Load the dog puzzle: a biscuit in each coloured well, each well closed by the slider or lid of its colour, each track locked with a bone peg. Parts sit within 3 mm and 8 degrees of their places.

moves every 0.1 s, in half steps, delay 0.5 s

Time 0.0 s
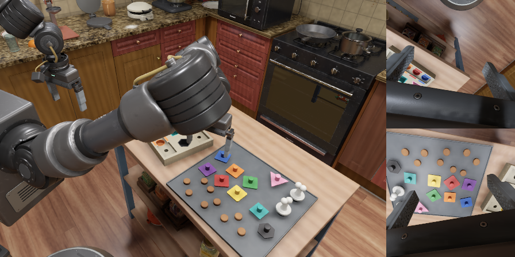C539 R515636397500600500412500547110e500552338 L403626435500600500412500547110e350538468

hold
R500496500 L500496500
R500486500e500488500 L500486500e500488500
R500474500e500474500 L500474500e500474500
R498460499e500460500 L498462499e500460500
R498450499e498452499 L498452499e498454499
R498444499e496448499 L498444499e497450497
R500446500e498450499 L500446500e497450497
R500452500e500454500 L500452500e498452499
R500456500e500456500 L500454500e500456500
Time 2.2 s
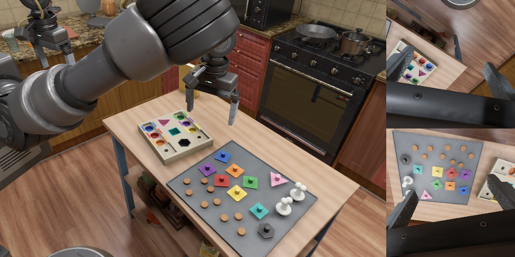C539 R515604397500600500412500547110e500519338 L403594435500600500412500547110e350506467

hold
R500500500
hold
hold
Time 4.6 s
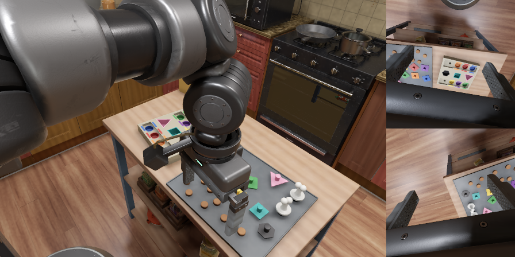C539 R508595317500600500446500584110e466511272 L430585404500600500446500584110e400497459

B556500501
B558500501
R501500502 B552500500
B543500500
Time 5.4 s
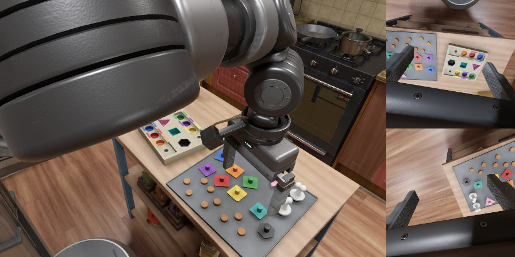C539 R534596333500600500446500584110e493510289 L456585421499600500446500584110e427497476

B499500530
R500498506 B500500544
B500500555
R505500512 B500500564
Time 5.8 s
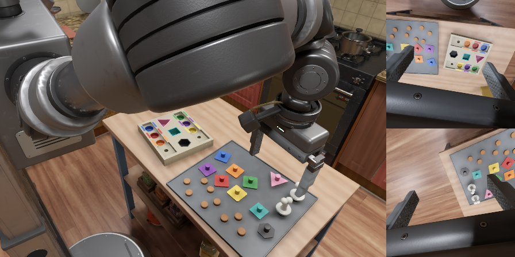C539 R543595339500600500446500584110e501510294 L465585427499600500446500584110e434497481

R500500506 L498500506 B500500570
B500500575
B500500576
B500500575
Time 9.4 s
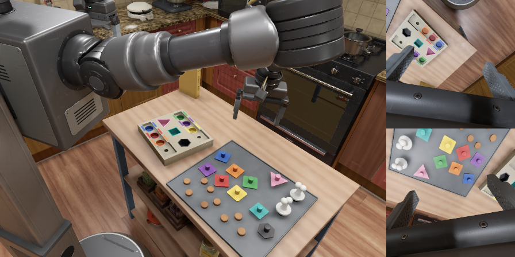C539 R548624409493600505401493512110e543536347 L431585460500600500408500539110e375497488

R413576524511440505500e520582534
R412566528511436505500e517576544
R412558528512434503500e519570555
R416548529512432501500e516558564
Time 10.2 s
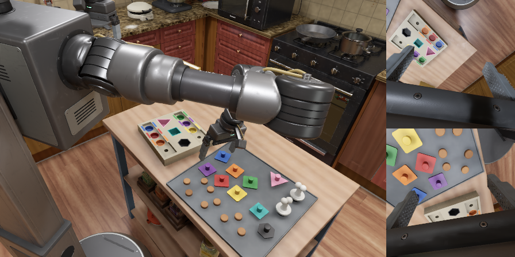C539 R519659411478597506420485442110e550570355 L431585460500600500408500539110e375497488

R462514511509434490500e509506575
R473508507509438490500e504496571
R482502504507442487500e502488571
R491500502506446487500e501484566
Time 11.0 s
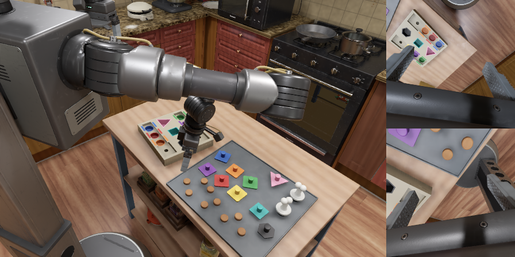C539 R498669419484599501499501400110e553578385 L431584461500600500408500539110e376497488

R511494499501472490500e497482534
R511494499500478492500e497482526
R507496498500484494500e499486520
R504498499501490496500
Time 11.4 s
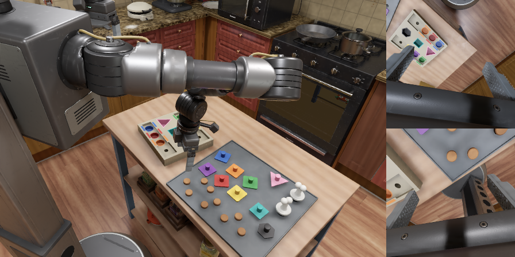C539 R497668419492600500533503406110e553573395 L431585461500600500408500539110e375497488

hold
hold
hold
R500498500
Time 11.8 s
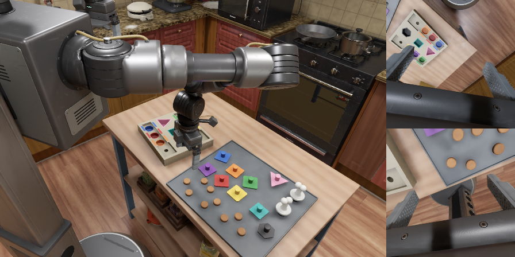C539 R500667419499600500550500413110e552570401 L431585461500600500408500539110e376496488

hold
R500504500498500499460 L498500501
R500520500498500499460 L491500504
R500538500500500500460e496540493 L481500507
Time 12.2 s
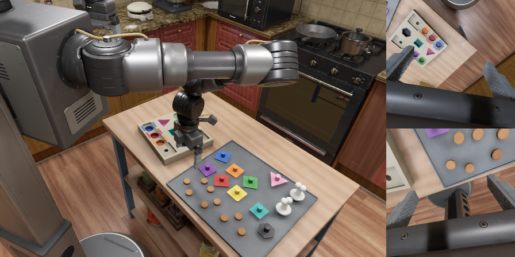C539 R500667419500600500553500415110e552570401 L431585460500600500408500539110e376496488

R500562500500500500460 L472500511
R500578500500500500460 L465500515
R498578499500500500472 L460498516
R498568499 L460500516
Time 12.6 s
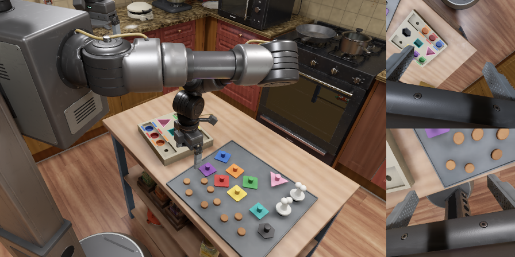C539 R500668419500600500553500415099e552571402 L431585461500600500408500539110e375496488

R500550500 L470500513
R500534500 L479500509
R501518498 L491500504
hold
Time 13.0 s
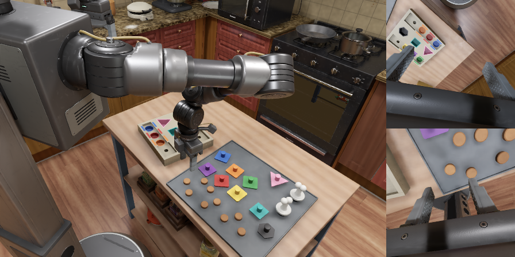C539 R500681419500600499553499415042e551582400 L425585463500600500408500539110e369497491

hold
hold
hold
hold
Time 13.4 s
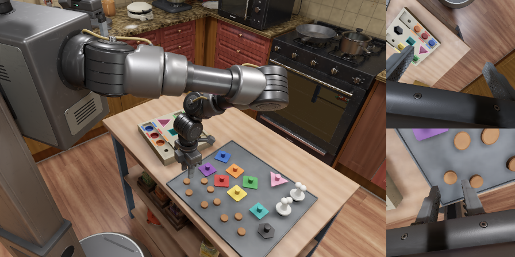C539 R500690419500600499553499415035e550587400 L419585465500600500408500539110e364497493

R499498502
R499498502
hold
hold
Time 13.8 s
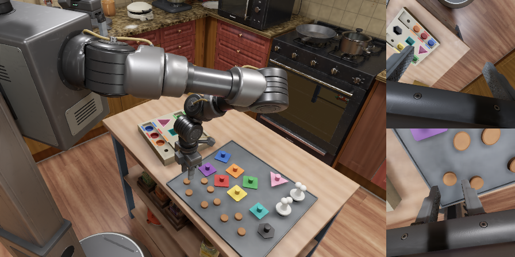C539 R500690418500600500553500415035e550587399 L420585465500600500408500539110e365497493

R498516499
R498534499
R498542499
R500538500
R500528500e495514503
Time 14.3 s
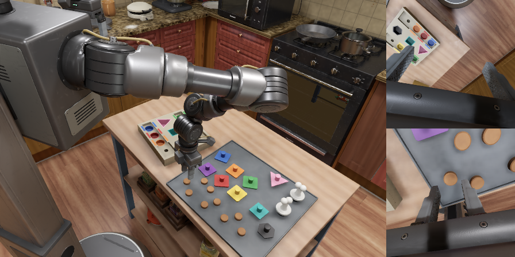C539 R500690419500600500553500415035e550587400 L420585465500600500408500539110e365497493

R498520499e497508503
R498510499e498506501 L498500499
R498504499e500502500
Re501502496
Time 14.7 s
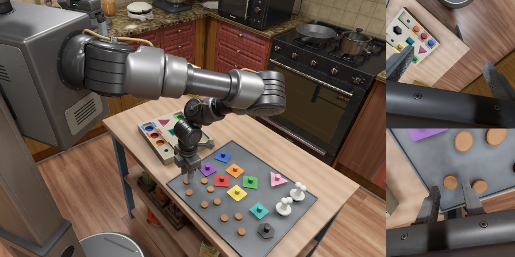C539 R500696419500600499553499415035e549592400 L419585465500600500408500539110e365497493

hold
hold
hold
R500500500500500500488
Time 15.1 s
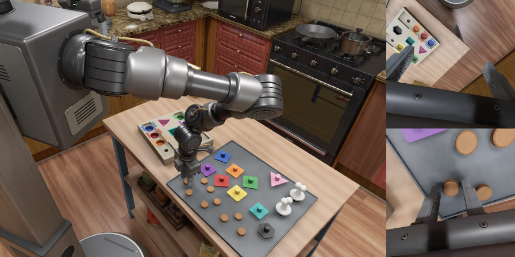C539 R500700419500600499553500415035e548593400 L419585465500600500408500539110e365497494

hold
hold
hold
hold
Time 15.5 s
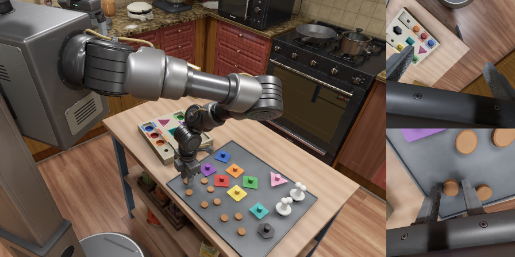C539 R500700419500600500553500415035e548593400 L419585465500600500408500539110e365497494

hold
R497480505
R492462514
R477448539e495474557
R462448566e481476596
R449460590e466484621
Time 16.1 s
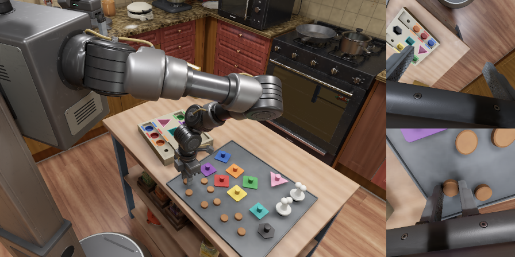C539 R500700419500600500553500415026e548593400 L419585465500600500408500539110e365497493

R444476601e453492624
R441490604e443498619
R442496602e436502609
R441500604e435502598
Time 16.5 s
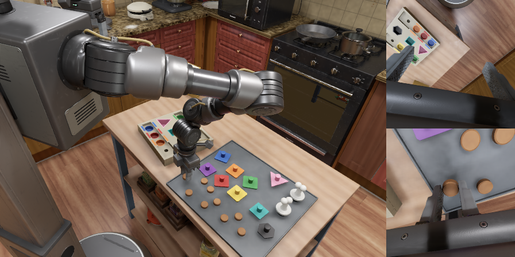C539 R497693423500600500553500415026e547589410 L420585465500600500408500539110e365497493

R442502602e433502588
R446504593e437502574
R452508580e443504559
R465510561
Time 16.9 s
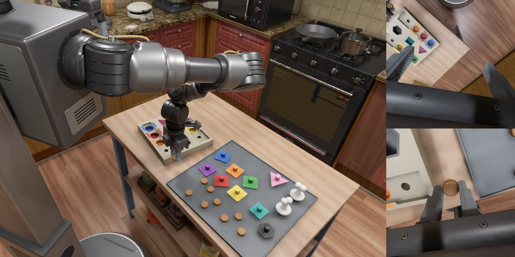C539 R486688443500600499553500415026e536588433 L419585466500600500408500539110e365496493

R480512538
R491508518
hold
hold
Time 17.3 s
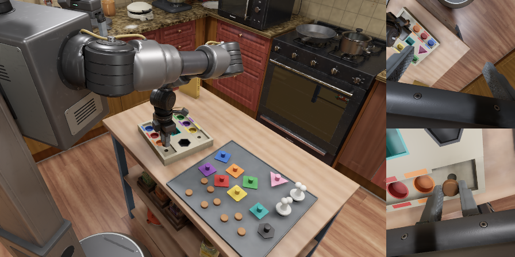C539 R474689462500600499553499415026e523589448 L419585465500600500408500539110e365497493

hold
hold
R498502499
R498506499
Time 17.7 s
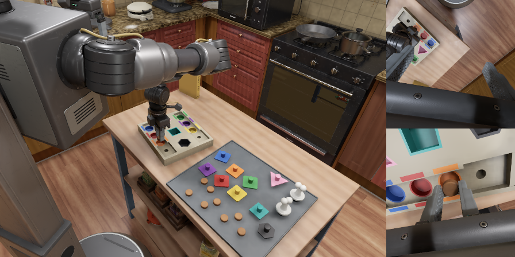C539 R470691470500600499553499415026e519590451 L419585465500600500408500539110e365496494

R498510499
R500512500
R500512500
R500510500
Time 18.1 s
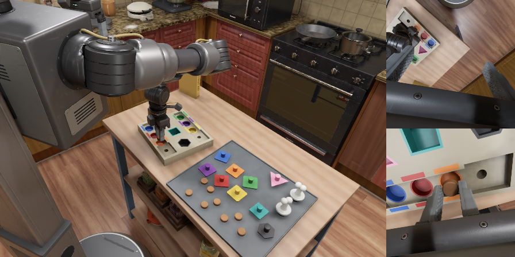C539 R470691470500600499553500415026e519590451 L419585465500600500408500539110e365496494

R500510500
R500510500
R500512500
R498512499
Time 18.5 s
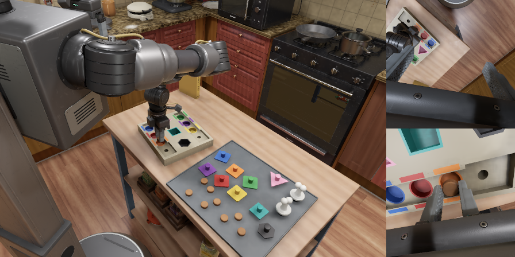C539 R470693470500600499553500415026e519592451 L419585465500600500408500539110e365496494

R499512498
R500510500
R502510501
R500510500
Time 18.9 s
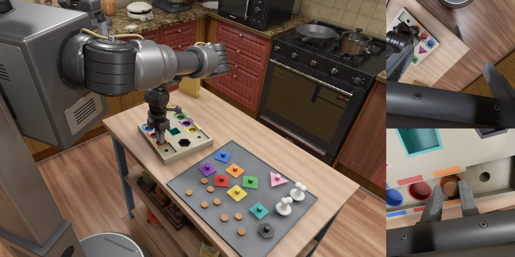C539 R470695470500600499553500415026e518593451 L419585465500600500408500539110e365496494

R501508498
R500500500
hold
hold
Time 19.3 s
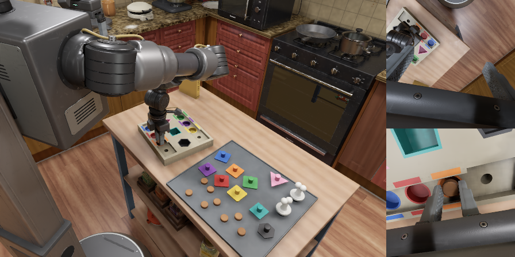C539 R470697470500600500553500415026e518595451 L419585465500600500408500539110e365496494

hold
hold
hold
R500500500500500500506
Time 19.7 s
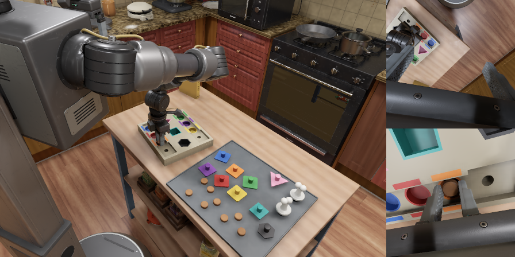C539 R470698470500600500553500415026e518595451 L419585465500600500408500539110e365496494

R499500498
hold
hold
R500500500
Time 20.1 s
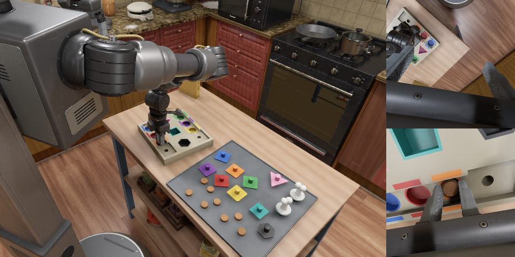C539 R470698470500600500553500415026e518595451 L419585465500600500408500539110e365496494

R500498500
R500496500
R500484500
R501466498
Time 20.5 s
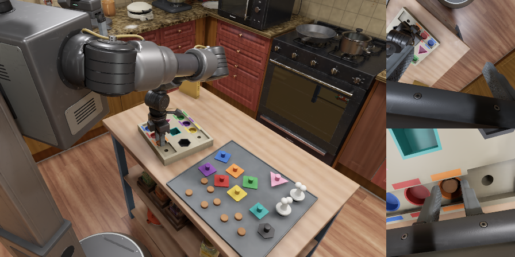C539 R470698470500600500553500415032e518595451 L419585465500600500408500539110e365496494

R512458476
R528464441
R543478410
R551490395
R554498390
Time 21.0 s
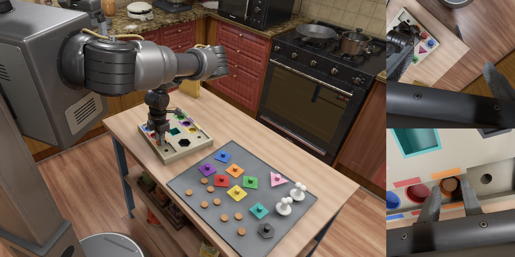C539 R470695469500600500553500415032e518593451 L419585465500600500408500539110e365496494

R555500388500502500500e563498411
R552500390
R552500390
R552500390
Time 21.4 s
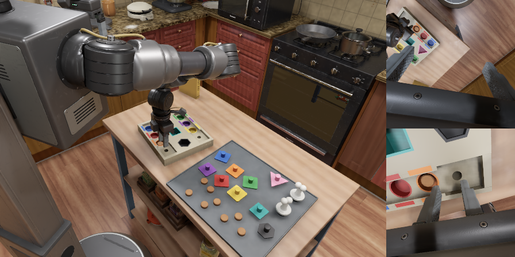C539 R477689455500600500553500415032e529590441 L419585465500600500408500539110e365496494

R552500390
R551502394500502500500
R546502405
R534506428
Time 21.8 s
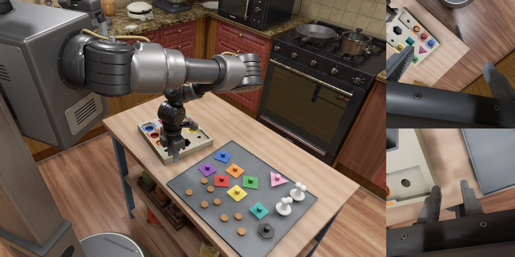C539 R488689433500600500552500414032e542590421 L419585465500600500408500539110e365497494

R521514454e504498424
R510514478e498504460
R504508493e498504483
Re499502498
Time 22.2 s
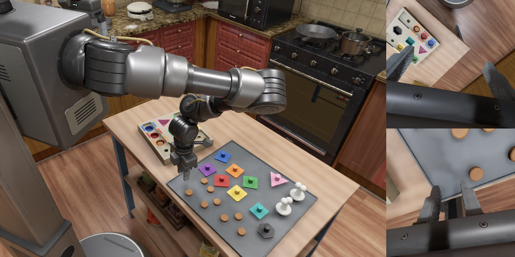C539 R499690412500600500551500414032e551588393 L420585465500600500408500539110e365497494

hold
hold
R500520500
R500538500
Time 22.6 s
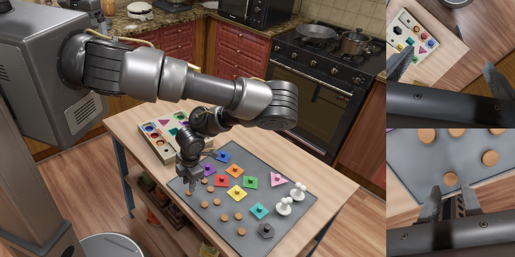C539 R502692405500600500551500414032e551588383 L419585465500600500408500539110e365496494

R500544500
R500534500
R500520500
hold
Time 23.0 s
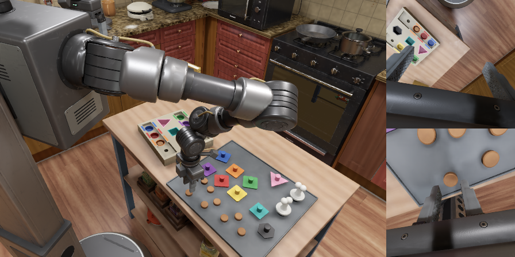C539 R502693406500600500551500414032e551589383 L419585465500600500408500539110e365496494

hold
R498498499
hold
R500500500500500500492
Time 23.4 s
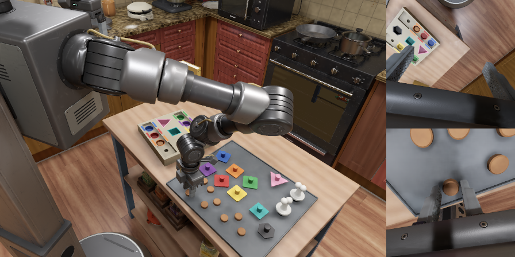C539 R502700405500600500551500414032e550593384 L420585465500600500408500539110e365496494

R500500500
hold
hold
hold
hold
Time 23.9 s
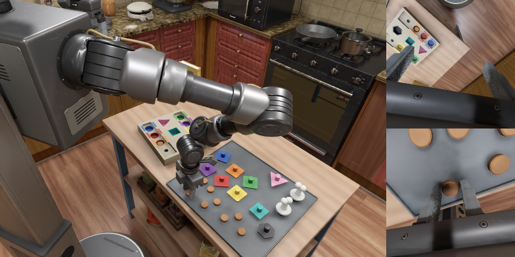C539 R502700405500600500551500414032e550593384 L419585465500600500408500539110e365496494

R500480506
R499460518
R495446548
R493448581
R490462607
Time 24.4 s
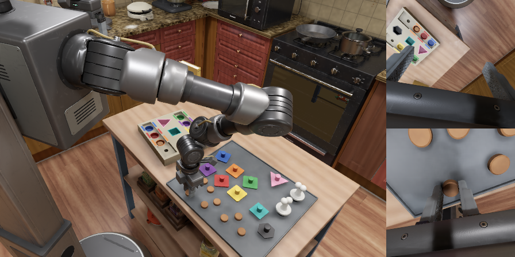C539 R502700405500600500551500414026e550593384 L419585465500600500408500539110e365496494

R491478620e483490618
R490492624498498499500e474492619
R490498624
R490500622
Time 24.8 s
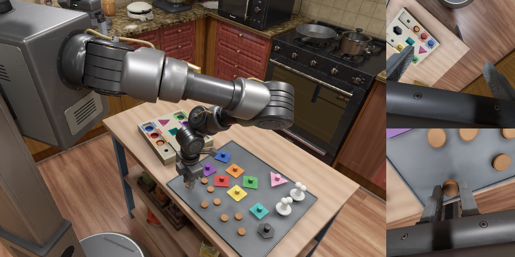C539 R501691414500600501551501414026e551589391 L419584465500600500408500539110e365496494

R491502620
R491504611
R490506599
R494510571500498500500
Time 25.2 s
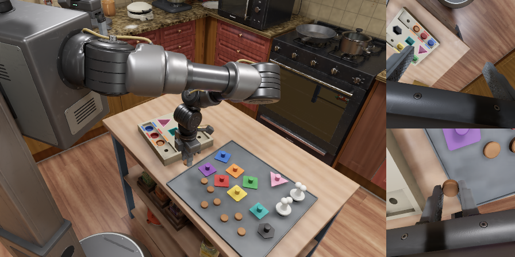C539 R499689438500600500552500414026e546588414 L419585466500600500408500539110e365496494

R496512547
R499508520
hold
R500500500
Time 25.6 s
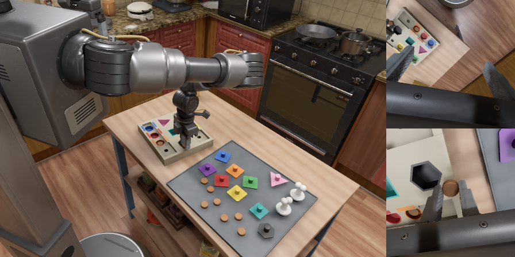C539 R497689460500600499552500414026e538588429 L419585465500600500408500539110e365496494

hold
hold
R500508500e499498502
R501514498
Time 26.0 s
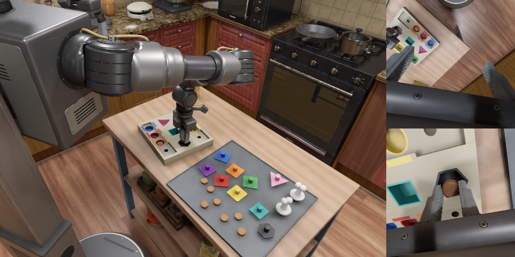C539 R496691467500600499553499415026e535589433 L419585465500600500408500539110e365496494

R501516498
R500512500
R500506500
R500502500
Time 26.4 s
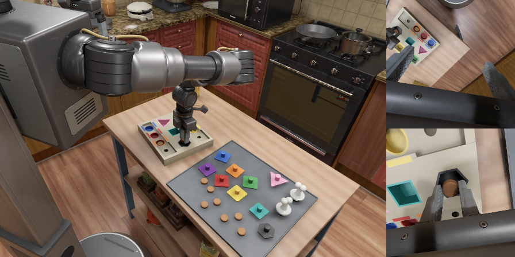C539 R496692467500600499553500415026e535589433 L419585465500600500408500539110e365496494

hold
hold
R500500500501500498506
hold
